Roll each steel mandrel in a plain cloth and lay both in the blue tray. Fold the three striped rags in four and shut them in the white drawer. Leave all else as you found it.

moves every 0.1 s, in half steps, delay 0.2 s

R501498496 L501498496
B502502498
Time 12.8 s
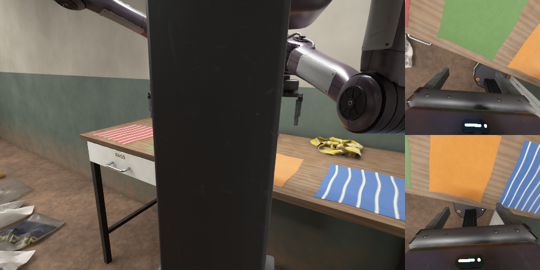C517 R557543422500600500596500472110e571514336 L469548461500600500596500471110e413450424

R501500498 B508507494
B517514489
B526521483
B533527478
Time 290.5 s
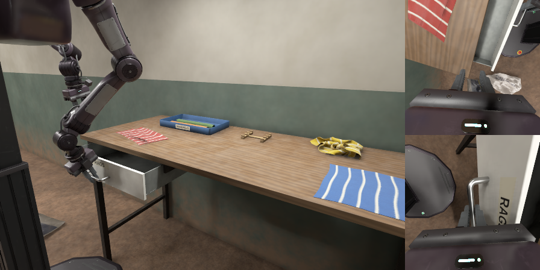C517 R387616469522592532551461577012e434501461 L358558527507599515458517411034e293450541

R460498448489500513500
R460498450489500513500
R460498450487500512500
R460498450487500512500
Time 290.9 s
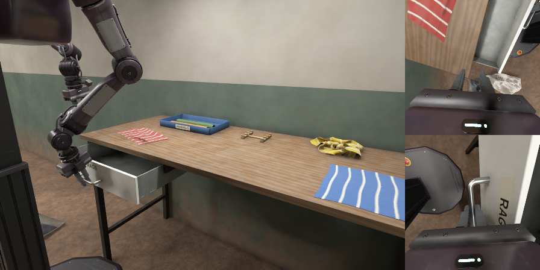C517 R382616462518595526553469579012e435502459 L357558527507599515458517411034e293450541

R460498448489500513500
R461498450489500511500
R464498454489500511500
R470498462490500509500
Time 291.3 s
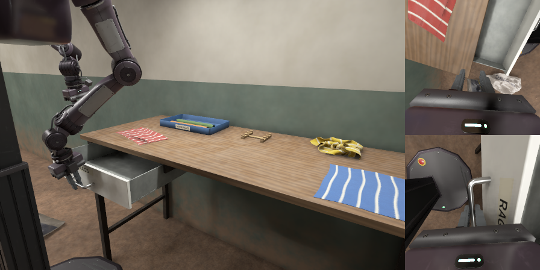C517 R377616454513597519554477581012e435504456 L358558527507599515458517411034e293450541

R476498469493500508500
R481498477
hold
hold
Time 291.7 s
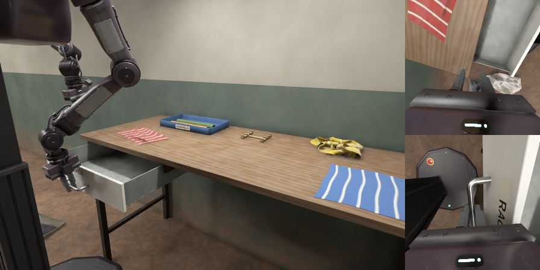C517 R375616451510598515554482582012e435504455 L358558527507599515458517411034e293450541

hold
R483498483
R482498480
R479498477e492500503
R480498475
R480498475
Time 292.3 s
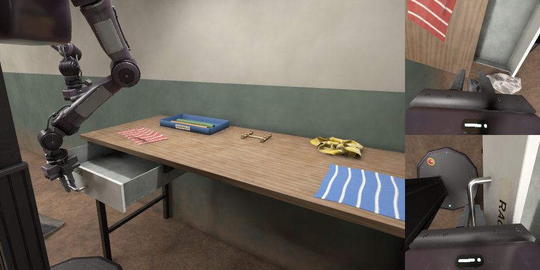C517 R374616450510598515554482582012e434505455 L358558527507599515458517411034e293450541

R479498477
R479498477
R479498477
R480498475
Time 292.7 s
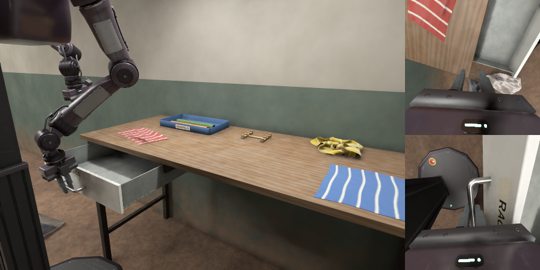C517 R373616448510598515554482582012e433505454 L358558527507599515458517411034e293450541

R480498475
R480498475
R479498477
R479498477
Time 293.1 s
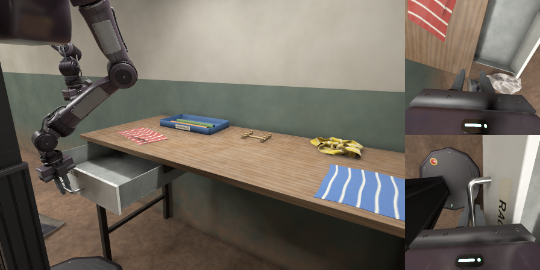C517 R372616446510598515554482582012e432506453 L357558527507599515458517411034e293450541

R479498477
R480498475
R480498475
R480498475
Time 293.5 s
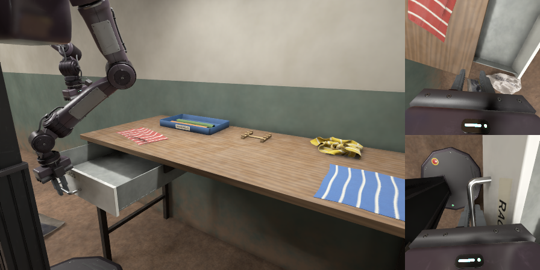C517 R370616444510598515554482582012e431506453 L358558527507599515458517411034e293450541

R479498477
R481498477
R481498477
R480498475
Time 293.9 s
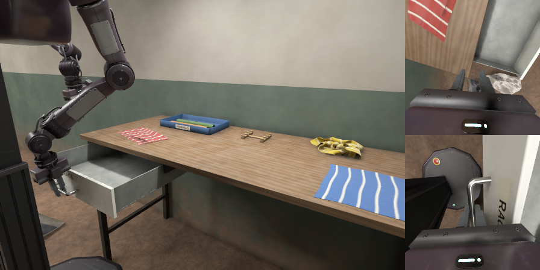C517 R369616442510598515554482582012e430507452 L358558527507599515458517411034e293450541

R480498475
R480498475
R481498477
hold
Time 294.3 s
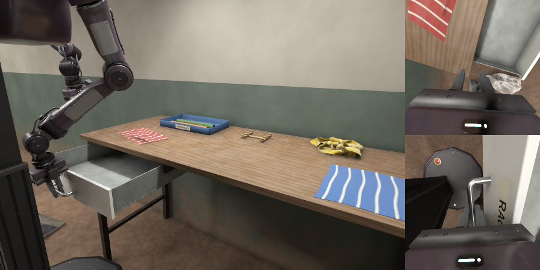C517 R368616441510598515554482582012e429507451 L357558527507599515458517411034e293450541

R485498483
hold
hold
R499500497500500500500 L499496497
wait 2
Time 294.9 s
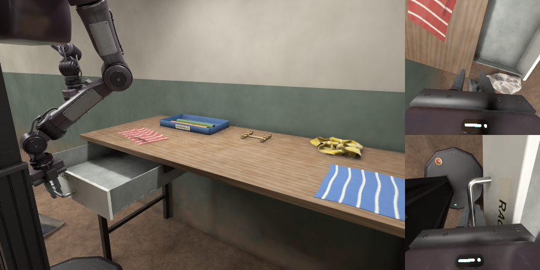C517 R367616440510598515554482582012e429508451 L357558527507599515458517411034e293450541

hold
R501500498 L503498499
hold
hold
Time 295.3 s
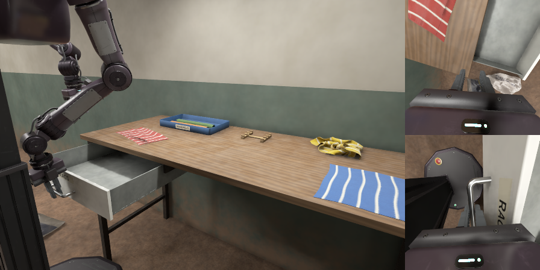C517 R367616440510598515554482582012e429508451 L357557527507599515458517411034e293450541

hold
hold
hold
R501500498500500500511
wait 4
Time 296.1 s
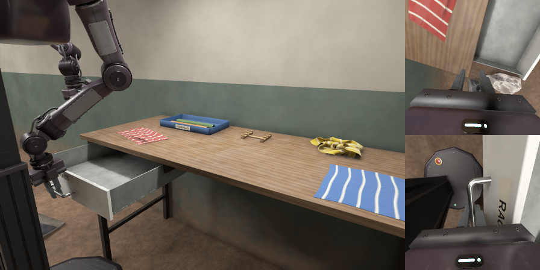C517 R367616440510598515554482582013e429508451 L357557527507599515458517411034e293450541

hold
R499498497500500500503
R493498491499500502500
R489496485499500504500
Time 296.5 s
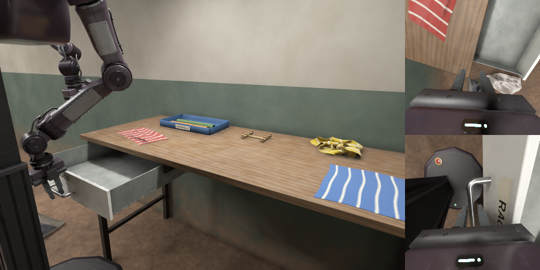C517 R367616440510598515554482582023e429508451 L357557527507599515458517411034e293450541

R492490488499500504500
R498484495497500503500
R498474495494500504500
R500466496494500504500
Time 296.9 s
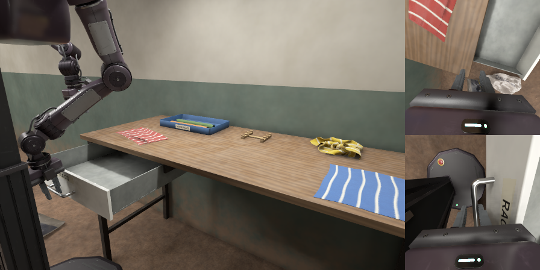C517 R366615438508599514555484582026e430507450 L357557527507599515458517411034e293450541

R501460496493500506500
R503456499493502506504
R507450503491500505500
R511442504491500505506e542490491
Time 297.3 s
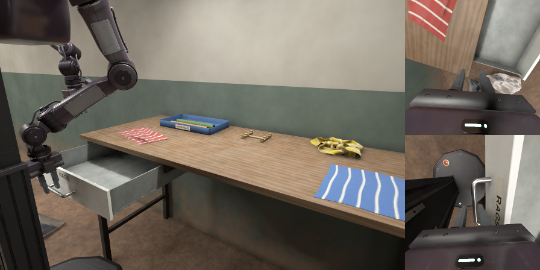C517 R366607438504600508555491583026e437506450 L357557527507599515458517411034e293450541

R517436507491500505500
R520432510494500504500
R527434513495500502500
R533438513495500502500
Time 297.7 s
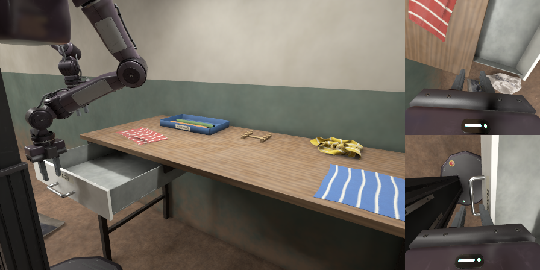C517 R368594439500600502555498583032e447504446 L357557527507599515458517411034e293450541

R545446518e543484474
R554454521497500501503e544476485
R560460523e546472488
R561462524e546472488
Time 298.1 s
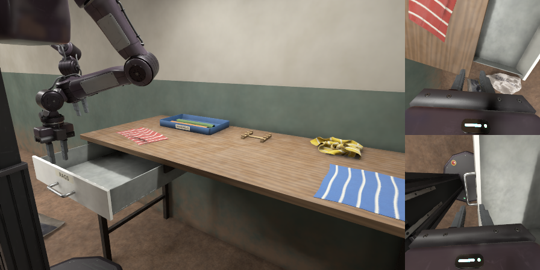C517 R376581443498600499555502583032e457500440 L357557527507599515458517411034e293450541

R562462522e545468490
R562462522501500498504e546464492
R561462524e546460492
R560462523e545458494
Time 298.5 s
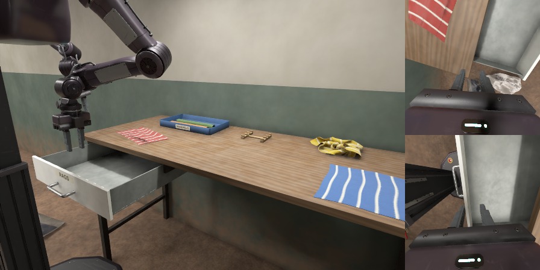C517 R390572449498600498555503583036e467493437 L358557527507599515458517411034e293450541

R558464523500500500500e546446508
R552468521e543440517
R537476515e531452514
R521486506e519470507
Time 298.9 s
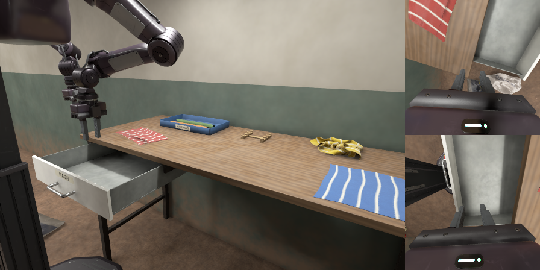C517 R403564455498600499555502583036e477481438 L358557527507599515458517411034e293450541

R508494501
hold
hold
hold
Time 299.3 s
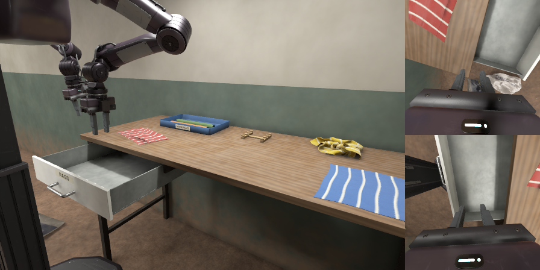C517 R407561457498600499555502583036e480478438 L358557527507599515458517411034e293450541

hold
hold
R500500500
hold
hold
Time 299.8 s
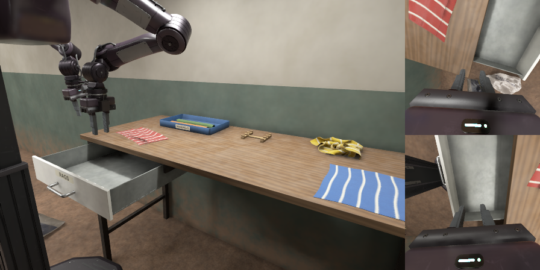C517 R407561457498600499555502583036e479478439 L358557527507599515458517411034e293450541

hold
R503500508500498500500 L503500497500498500500
R511498521500494500500 L508502497498496499500
R521498539502490501500 L515502495496494499500
R529498552501486503500 L520502493496490499500
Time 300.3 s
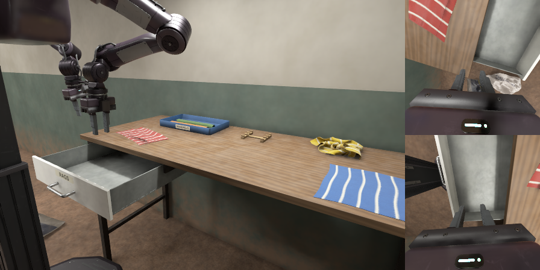C517 R408561458498600499554502584036e480477439 L358557527507599515459517410034e294450541

R534498561501484503500 L524502492496488500500
R538498567502484501500 L526502493494488500500
R537498569502484501500 L524502492494488498500
R536498568503482503500 L524502494494486498503
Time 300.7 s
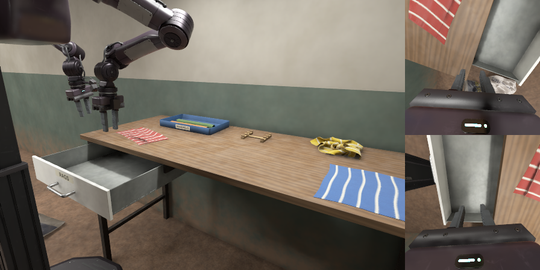C517 R415561471497600499545502589036e482473440 L363558526507599512466514407034e299452542

R536498568503482503500e503480519 L526502493494486498500
R537498569501482503500 L524502492494488498500
R537498569502482501500 L524502492494488498500
R537498569502482501500 L524502492494488498500
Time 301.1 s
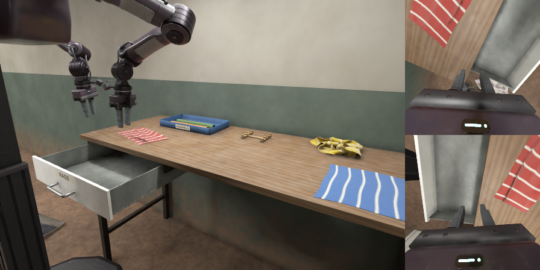C517 R423561486495600500533502595036e483469444 L369559525507599508476510403034e303454543

R536496568503482503500 L526502493494488500500
R536496568503484503500 L526502493494488500500
R536498566502484501500 L524502492494488498500e523504501
R535498565502482501500 L524502494494488498500
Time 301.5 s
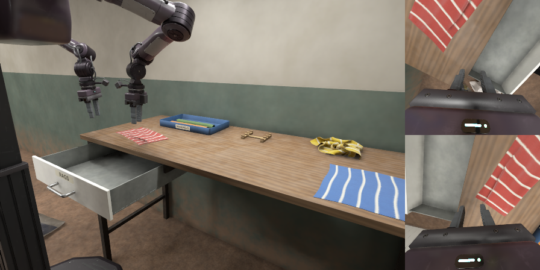C517 R432560502493600500519501598036e481467450 L375560524507600504485505401037e308457543

R532498566502482501500 L527502496494486498500
R524502563501480503500 L531506497496482499500
R513504559501476503500 L536508501499478497500
R502508550501474503500 L543510506500476496500
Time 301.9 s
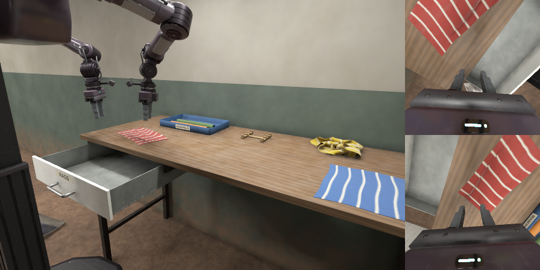C517 R439561517492600500505501600036e478465458 L381560523508600501496501400037e313458543

R492512546501472503500 L548512508500472496500
R487514544501470503500 L549514511501470496500
R487516544499470504500 L549516511501470496500
R487516544499470504500 L551516512502470494500
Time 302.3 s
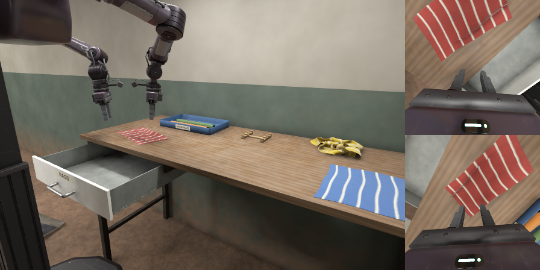C517 R439563529489599498484500599036e471466468 L391563525511599502516500401037e320463541

R485514544501470503500 L551514513502470494500e541516488
R486514542501470503500 L549514513501470496500e544514487
R486518535499472502500 L547518512501472496500
R487520527499474502500 L544520513501474496500
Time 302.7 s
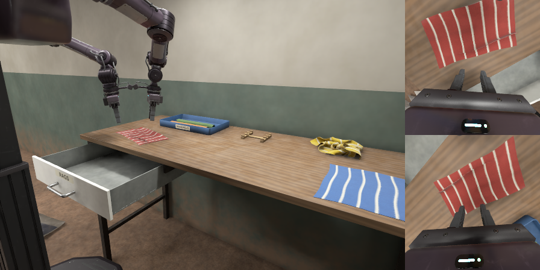C517 R436567539487599494462500592036e459466479 L402567528513599506538500408037e329467538

R484522518499476502500 L539524515501476496500
R484526509499480502500 L533528513501480496500
R485530500499484502500 L527528513503484497500
R488530497500488500500e414520516 L522528511503488499500
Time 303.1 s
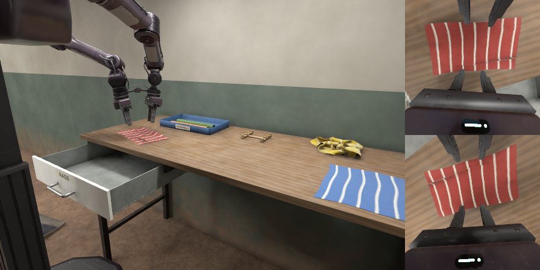C517 R434572545486599490445500583036e442468487 L412573531513599509556500417037e337472534

R491526496502492501500 L514528508501492498500
R495522496 L507528503501496498500
R498522495 L502526501
R498520493501498498500 L501522498
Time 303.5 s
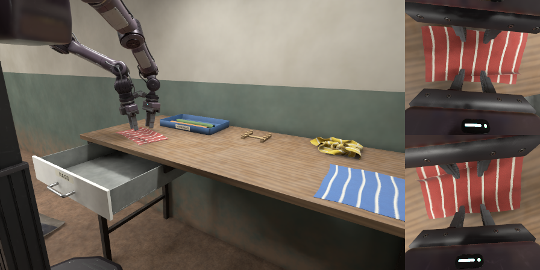C517 R431580546486598489438500578036e428473489 L416579534514598511562500422037e341475530

R499514491 L499516497
R499508491500500500500 L499510497
R499502491 L499504497
hold
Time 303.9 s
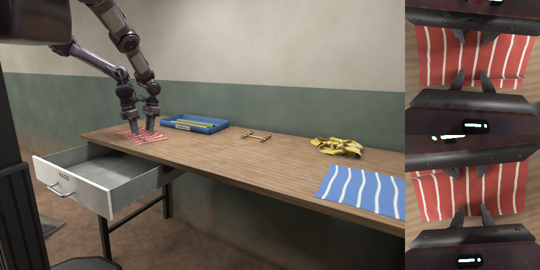C517 R431584547487599489437500578036e426475488 L417584534514598511562500422037e342477528

hold
hold
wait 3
Re511500504 Le505502504
Re520502508 Le503508508
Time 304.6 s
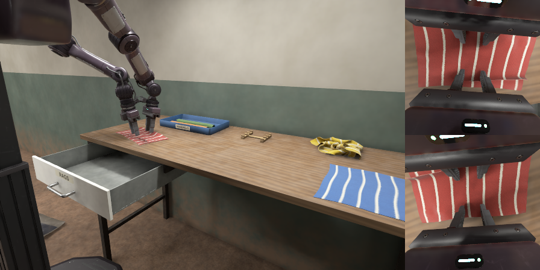C517 R431585546486598489437500578036e426475488 L417584534514598511562500422037e342478528

R500496494e529504507 Le498514510
Re536502506 Le496518509
Re540504503 Le496518509
Re536506501 Le499518508
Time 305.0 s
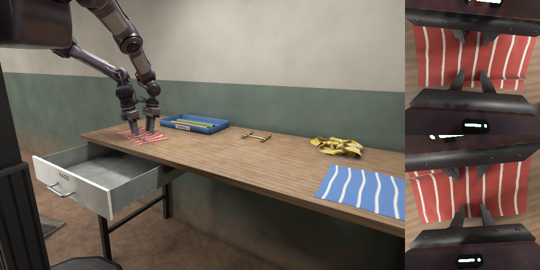C517 R431585546487599489437500578036e433475489 L417585534514598511562500422037e341480531

Re525508501 L499498497e500516506
Re513508501 Le500514504
R497498492 L498500499
Re495506502 Le504506500
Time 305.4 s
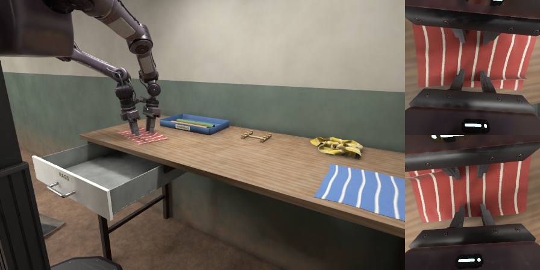C517 R431584546487599489437500578036e441476489 L417585534514598511562500422037e340484533

hold
hold
L499498497
hold
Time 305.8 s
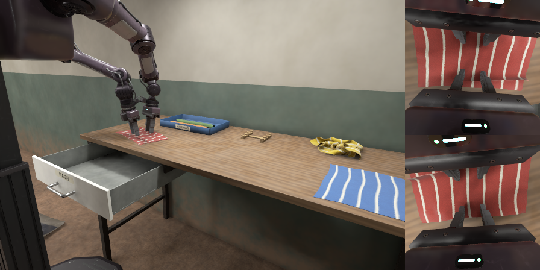C517 R431584546487599489437500578036e442476489 L417585534514598511562500422037e340484533

hold
R498504493 L498504499
R499508491 L498508499
R499506491 L499506497500498500500
R500504494 L497504497
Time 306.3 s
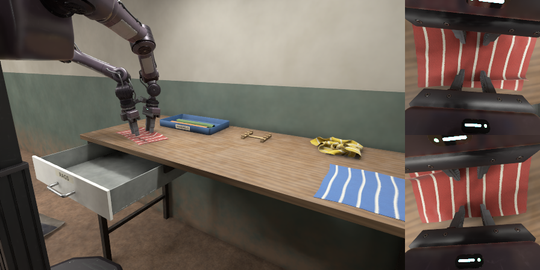C517 R431585546486598489437500578036e441477489 L417585534514598511562500422037e340485533

R500502494 L497504497
R498502493
L498502499
R498500495
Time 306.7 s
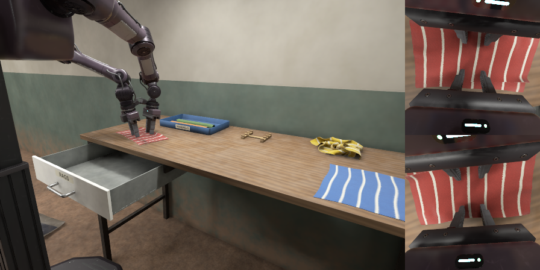C517 R432587546486598489437500578036e441478489 L417587534514598511563500422037e340485532

R498502493 L498502499499500502500
R497502492 L498504499
hold
R498504493
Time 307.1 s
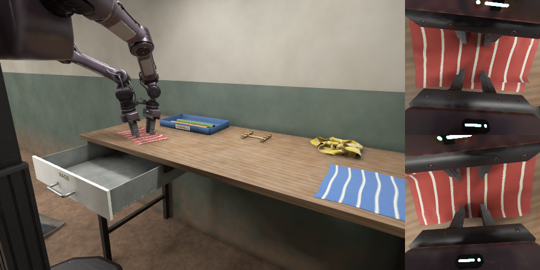C517 R431587546487599490437500578036e440478489 L417587534513599511563500422037e341485532

hold
hold
hold
R497504492500500500497 L498504499500500500496
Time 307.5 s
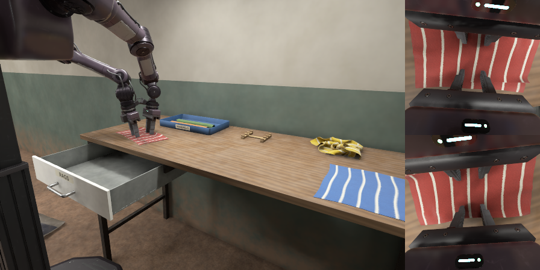C517 R431587546487599490437500578036e440478489 L417587534513599511563500422037e341485532

R497502492
hold
hold
hold
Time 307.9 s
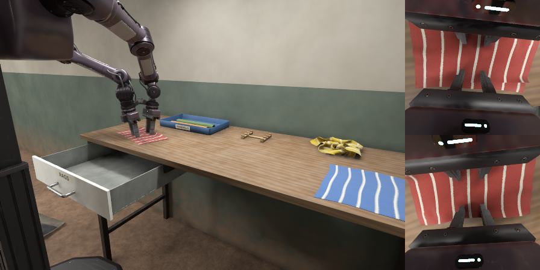C517 R431587546487599490437500578036e441478489 L417587534513599511563500422033e341485532

R498504495
R498504495497500501496 L498502499500500500495
hold
R498504493500500500497 L498504499
